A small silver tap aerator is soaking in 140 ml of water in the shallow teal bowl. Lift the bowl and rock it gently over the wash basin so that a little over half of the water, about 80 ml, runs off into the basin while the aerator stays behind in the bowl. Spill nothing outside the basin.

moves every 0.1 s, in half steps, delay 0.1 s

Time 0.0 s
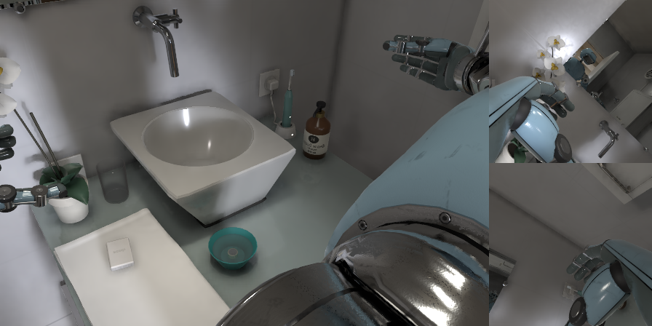C537 R572565437411501545543528586108t516523626i525655627m507655627r489656622l472656603e636602341 L434575355568506573572513432108t516477626i525345627m507345627r489344622l472344603e482613253

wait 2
Rr500488503l500497502
Rr499453501l502470515
Ri501500500r500422477l507429508
Rr502427450l509415472
Rr502460454l504444448
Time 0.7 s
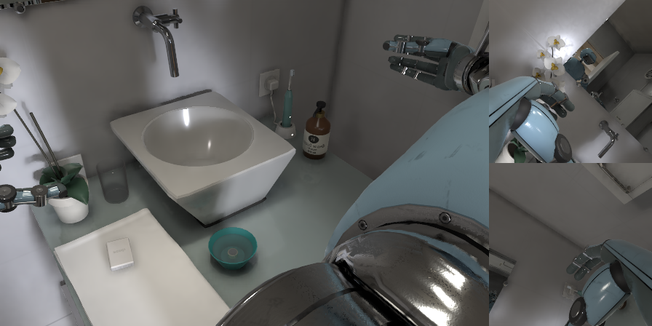C537 R572565437411501545543528586108t516523626i526655627m507655627r489575599l478580609e636602341 L434575355568506573572513432108t516477626i525345627m507345627r489344622l472344603e482613253

Rr502488474l502480459
Rr501498493l500498481
Rt500499499r500499497l501499494
Rt500500499r500500498l501501496
Rt500501500i500499500m500499500l501500497
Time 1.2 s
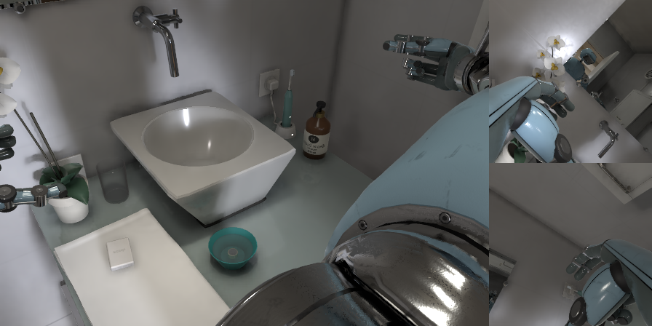C537 R572565437411501545543528586108t516524626i526655627m507655627r491563572l479561564e636602341 L434575355568506573572513432108t516477626i525345627m507345627r489344622l472344603e482613253

R498502499501500498500t500507502i500488500m500488500e507496497
R495508497502498497500t500509502e516490494
R488516492506496492500t500510500i500488500m500488500l501500500e517492485
R483524486509494487500t500512499i500488500m500488500e510500475
R475534480512490482500t500510499i500488500m500488500e502506465
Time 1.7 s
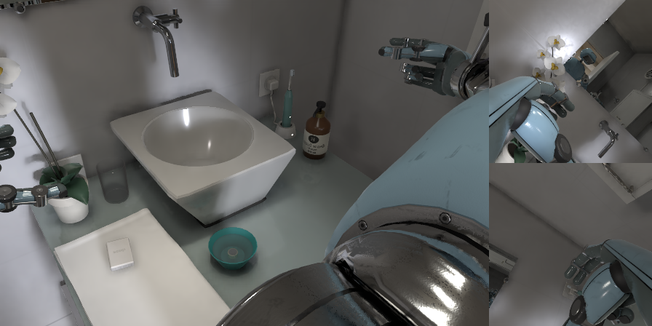C537 R570568435410505543543521588085t516536627i526638627m506638627r491563571l479561563e639600338 L434575355568506573572513432108t516477626i525345627m507345627r489344622l472344603e482613253

R467544478516488477500t500506500i500488500m500488500e499510458
R464550475517488475500i500488500m500488500e496510456
R463552473518488474500t500502498i500488500m500488500e496508456
R463552473518486474500t500504499i500495500m500495500e495508461
R463554473518486474500t500509500i500495500m500495500e495508465
